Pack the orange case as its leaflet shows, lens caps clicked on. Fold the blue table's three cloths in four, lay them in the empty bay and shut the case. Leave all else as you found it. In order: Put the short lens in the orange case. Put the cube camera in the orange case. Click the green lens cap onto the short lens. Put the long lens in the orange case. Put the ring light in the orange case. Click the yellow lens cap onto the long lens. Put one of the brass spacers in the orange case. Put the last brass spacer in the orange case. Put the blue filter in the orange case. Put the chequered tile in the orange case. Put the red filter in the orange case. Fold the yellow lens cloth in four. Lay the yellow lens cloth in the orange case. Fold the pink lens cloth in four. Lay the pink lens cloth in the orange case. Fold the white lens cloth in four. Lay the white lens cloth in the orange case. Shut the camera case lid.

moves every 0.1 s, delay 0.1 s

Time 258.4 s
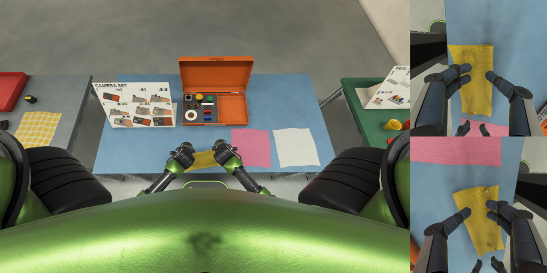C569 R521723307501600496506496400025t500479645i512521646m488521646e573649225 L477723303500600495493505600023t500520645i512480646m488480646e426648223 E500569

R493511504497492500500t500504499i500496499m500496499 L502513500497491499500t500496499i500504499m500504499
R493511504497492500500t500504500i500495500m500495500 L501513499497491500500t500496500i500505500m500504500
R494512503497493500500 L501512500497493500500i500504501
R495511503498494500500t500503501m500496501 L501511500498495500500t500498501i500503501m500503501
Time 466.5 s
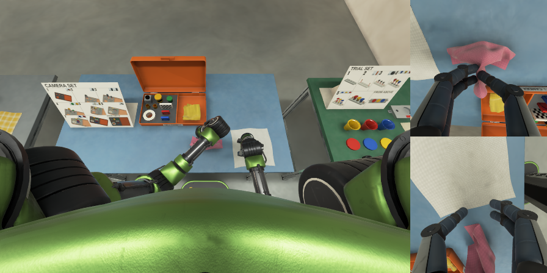C568 R550715319500600503483503402039t500471646i512528647m488528646e556646215 L498705330508599511401506515000t500507643i512492646m488492645e450652260 E500569

L494481506506510501500
L493484508506509502500
L493487508505509501500
L493489508504508501500
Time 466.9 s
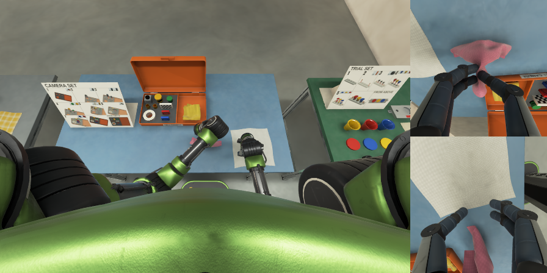C568 R550715319500600503483503402039t500471646i512528647m488528646e556646215 L496699333508598516403504525000t500507643i512492646m488492645e448653258 E500569

L494491506503507501500
L496494504503504501500
hold
hold
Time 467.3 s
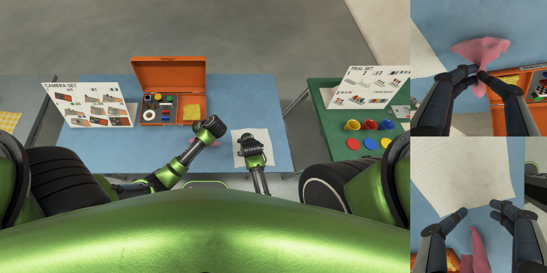C568 R550715319500600503483503402039t500471646i512528647m488528646e556646215 L495697335508598519405502531000t500507643i512492646m488492645e447653257 E500569

hold
hold
hold
hold
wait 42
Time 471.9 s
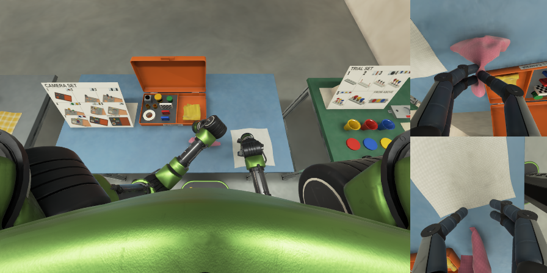C568 R550715319500600503483503402039t500471646i512528647m488528646e556646215 L495697335508598519405502531000t500507643i512492646m488492645e447653257 E500569

hold
hold
hold
hold
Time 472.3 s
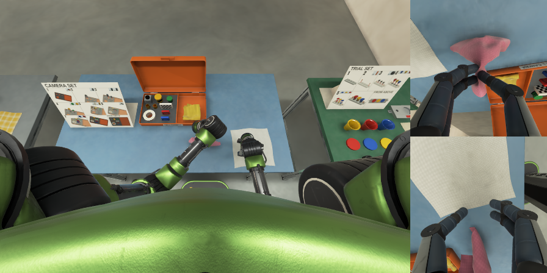C568 R550715319500600503483503402039t500471646i512528647m488528646e556646215 L495697335508598519405502531000t500507643i512492646m488492645e447653257 E500569

hold
hold
hold
hold
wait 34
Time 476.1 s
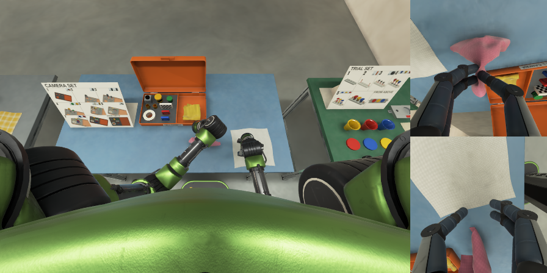C568 R550715319500600503483503402039t500471646i512528647m488528646e556646215 L495697335508598519405502531000t500507643i512492646m488492645e447653257 E500569

hold
hold
hold
hold
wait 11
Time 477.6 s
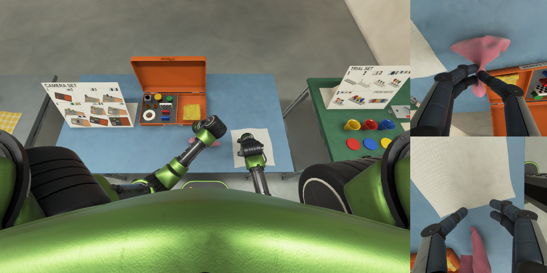C568 R550715319500600503483503402039t500471646i512528647m488528646e556646215 L495697335508598519405502531000t500507643i512492646m488492645e447653257 E500569

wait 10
L500502496500499499500
L499505493499498499500
L499508490499497499500
L499509489499497499500
L499510487500496499500
